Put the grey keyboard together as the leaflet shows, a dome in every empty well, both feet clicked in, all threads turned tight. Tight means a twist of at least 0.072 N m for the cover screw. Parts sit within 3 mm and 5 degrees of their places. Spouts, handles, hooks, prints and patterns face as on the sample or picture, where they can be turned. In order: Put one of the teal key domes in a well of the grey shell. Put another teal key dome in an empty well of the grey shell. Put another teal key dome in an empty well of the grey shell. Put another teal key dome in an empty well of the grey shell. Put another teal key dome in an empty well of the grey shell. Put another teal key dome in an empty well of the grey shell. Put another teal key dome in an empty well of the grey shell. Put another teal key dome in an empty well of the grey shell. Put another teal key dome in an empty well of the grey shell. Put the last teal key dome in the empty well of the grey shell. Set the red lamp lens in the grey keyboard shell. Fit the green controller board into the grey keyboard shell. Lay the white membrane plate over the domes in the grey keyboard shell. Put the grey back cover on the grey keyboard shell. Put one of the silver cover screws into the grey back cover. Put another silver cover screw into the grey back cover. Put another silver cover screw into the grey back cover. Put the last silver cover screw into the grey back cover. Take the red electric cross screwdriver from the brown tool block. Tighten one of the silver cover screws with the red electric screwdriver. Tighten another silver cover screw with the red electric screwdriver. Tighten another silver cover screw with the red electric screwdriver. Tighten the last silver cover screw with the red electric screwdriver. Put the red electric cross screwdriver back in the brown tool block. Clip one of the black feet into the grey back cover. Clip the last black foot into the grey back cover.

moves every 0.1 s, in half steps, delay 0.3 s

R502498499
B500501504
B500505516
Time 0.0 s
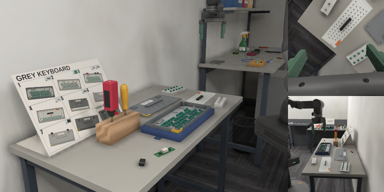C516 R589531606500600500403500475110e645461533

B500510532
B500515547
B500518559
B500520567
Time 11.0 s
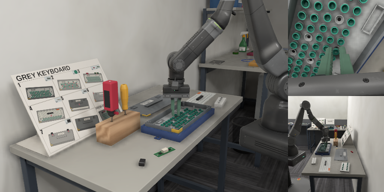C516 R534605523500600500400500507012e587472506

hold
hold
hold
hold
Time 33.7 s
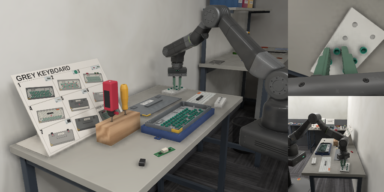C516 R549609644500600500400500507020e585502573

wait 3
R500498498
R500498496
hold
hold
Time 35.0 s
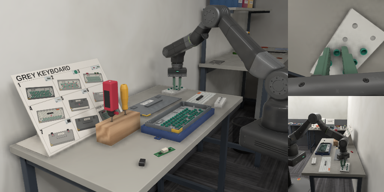C516 R549609644500600500400500507020e585502573

hold
hold
hold
hold
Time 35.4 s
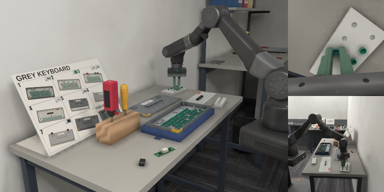C516 R548609645500600500400500507012e585503574

R502490500
R502480496
R502464480
R503454460
R505454432
R505466408
R505476394
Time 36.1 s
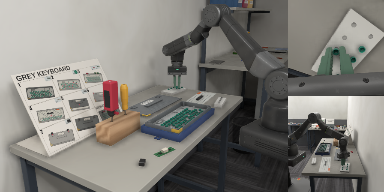C516 R549605643500600500400500507012e586500572

R507484392
R507488392
R507492392
R507494392
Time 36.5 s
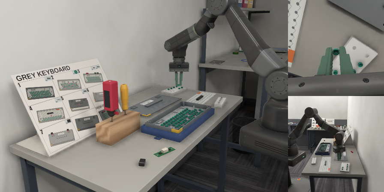C516 R549598626500600500400500507012e589488559

R507496392
R507498392
R509500392
R509502394
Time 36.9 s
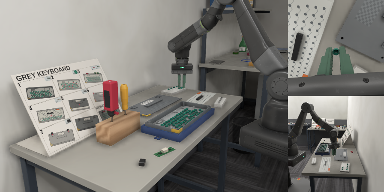C516 R551596603500600500400500507012e593478545

R507502394
R507504392
R509506392
R509510394
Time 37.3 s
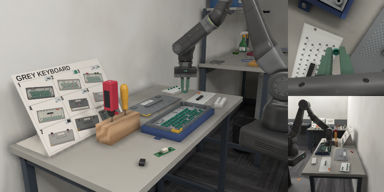C516 R552596580500600500400500507012e596471533

R507516400
R505522420
R503528446
R502524474
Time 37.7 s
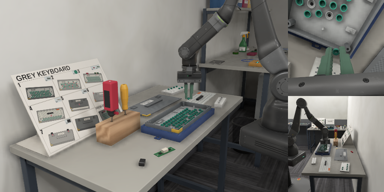C516 R553598557500600500400500507012e599468521

R502516492
R502510500
R502508502500500502500
hold
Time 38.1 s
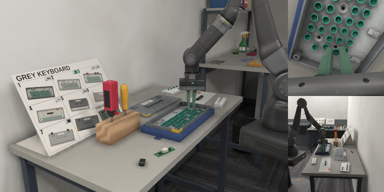C516 R554603544501600500400501507012e597468516

R502500500
hold
hold
hold
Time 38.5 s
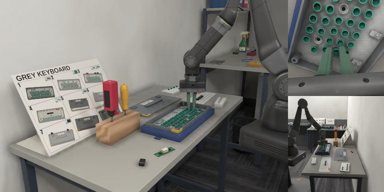C516 R554605545500600500400500507012e596468517

hold
R502500502
hold
hold
hold
R502498500500500500508
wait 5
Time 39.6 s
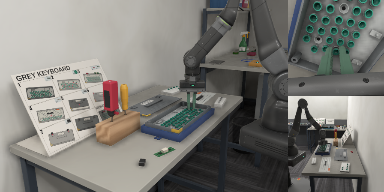C516 R554605545500600500400500507012e596468517

hold
hold
hold
hold
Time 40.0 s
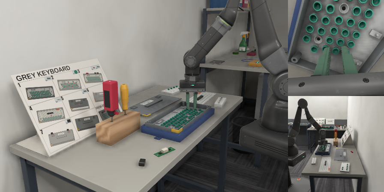C516 R554605545500600500400500507020e596468517

hold
R502492500
R500482504
R492468522
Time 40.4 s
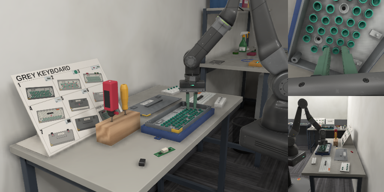C516 R554605545500600500400500507020e596468517

R483460544
R475468572
R467480594
R461490604
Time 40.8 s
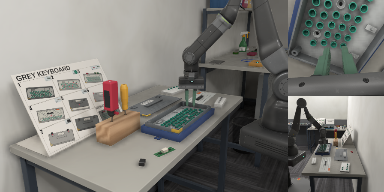C516 R553600548500600500400500507020e598467517

R461494606
R465498606
R467500608
R471500608
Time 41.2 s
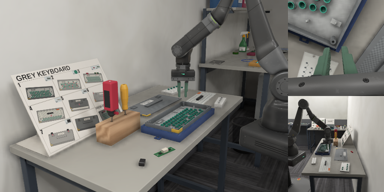C516 R545596568500600500400500507020e595470525

R477498608
R483498610
R489498610
R493500612
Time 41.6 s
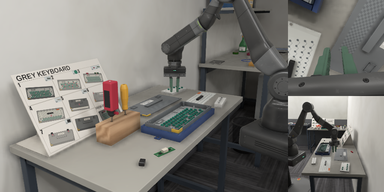C516 R538597591500600499400500507020e588477538

R497500612
R499502612
R501504610
R503516608
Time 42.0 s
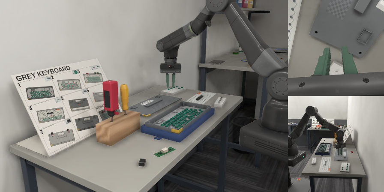C516 R536597615500600500400500507020e584486552

R505530600
R503544572
R501548540
R500534514
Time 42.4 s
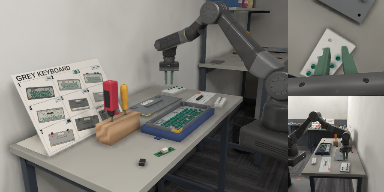C516 R536599638500600500400500507020e581499566

R502518502
R502508498
R502506498
R500502498
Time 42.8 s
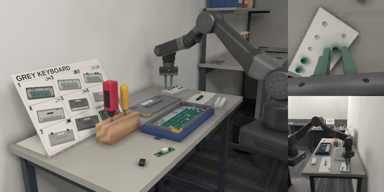C516 R536608647500600500400500507020e579509574

hold
hold
hold
hold
hold
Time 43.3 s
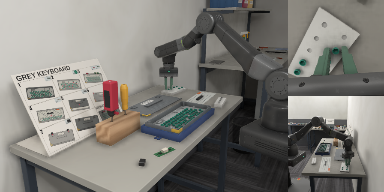C516 R536609647500600500400500507020e579510574

hold
hold
R500498496500500500490
hold
R502498498
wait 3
R500490500
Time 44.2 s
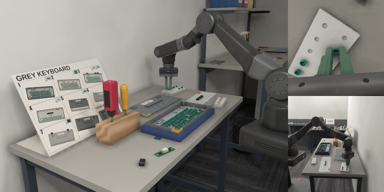C516 R536609646500600500400500507012e579509574

R500480496
R500466476
R499458452
R497460424
R495470404
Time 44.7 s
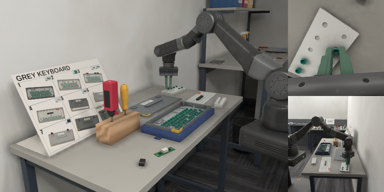C516 R536607646500600500400500507012e579509574

R493478392
R495482390
R495488390
R495490390
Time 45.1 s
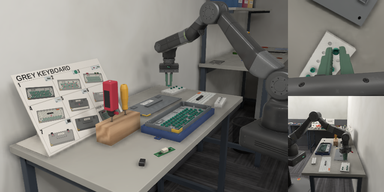C516 R535600632500600500400500507012e581497564

R495492390
R495492390
R495496390
R495496390
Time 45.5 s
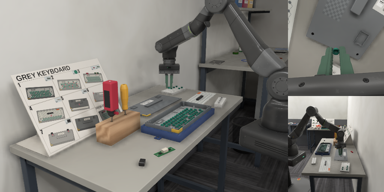C516 R534597608500600500400500507012e583486549

R495496390
R495498390
R495498390
R495498390
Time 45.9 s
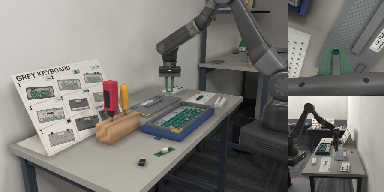C516 R532596585500600500400500507012e585479536

R495500390
R497500392
R497500392
R495500390
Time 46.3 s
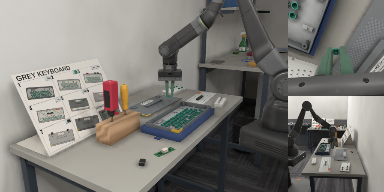C516 R530596561500600500400500507012e587474524

R495502390
R495504390
R495506392
R497506392
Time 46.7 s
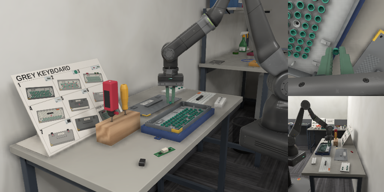C516 R529596538500600501400500507012e589471513

R497510392
R495514396
R495520416
R497524442
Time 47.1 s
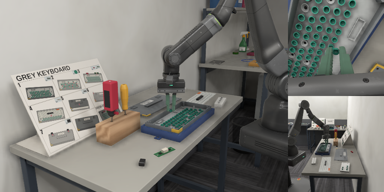C516 R528598515500600501400500507012e589471502

R500522472
R502516492
R502510502
R502506502
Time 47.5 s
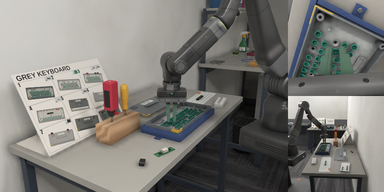C516 R527602496500600501400500507012e587473494

hold
R502500500
hold
hold
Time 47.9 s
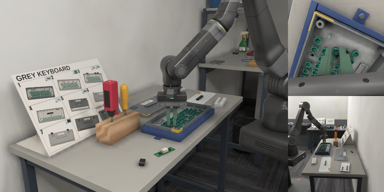C516 R527605495500600500400500507012e585474493

hold
R500500502
R502500504
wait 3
R500498500500500500508
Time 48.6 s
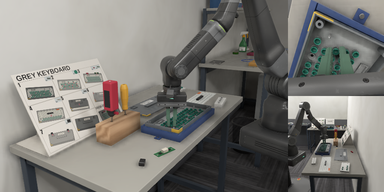C516 R527605496500600500400500507012e585474493

hold
hold
hold
hold
hold
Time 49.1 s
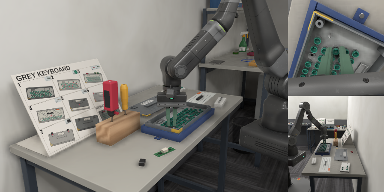C516 R526605496500600500400500507012e585474493

hold
hold
hold
hold
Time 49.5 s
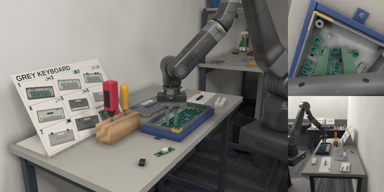C516 R526605496500600500400500507020e585474493

hold
R502492500
R502484506
R506480530
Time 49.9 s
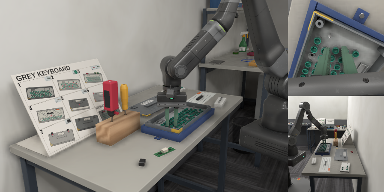C516 R526605496500600500400500507020e585474493

R513480560
R517484588
R519490604
R521494610
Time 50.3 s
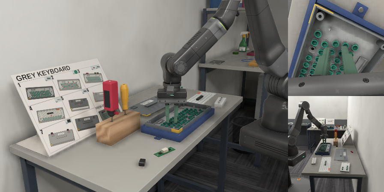C516 R527602500500600500400500507020e587473494

R521494610
R521496612
R519496612
R519496612
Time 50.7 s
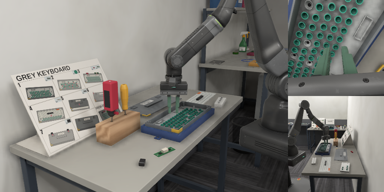C516 R531600521500600500400500507020e589471504

R521498610
R521500610
R521498610
R521498610
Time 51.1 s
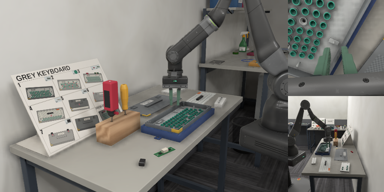C516 R535599545500600499400500507020e590471515

R521498610
R521500610
R521500610
R521500610
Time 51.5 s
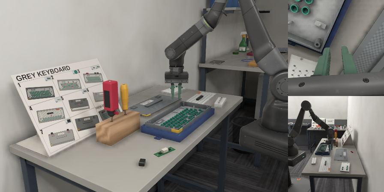C516 R539599569500600499400500507020e589473527

R519498610
R521500608
R521502608
R519502610
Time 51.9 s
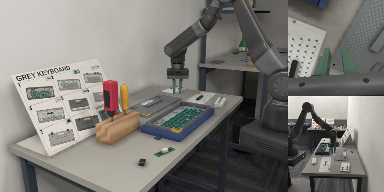C516 R543600592500600499400500507020e589478540

R519504610
R521506608
R521508608
R519512608
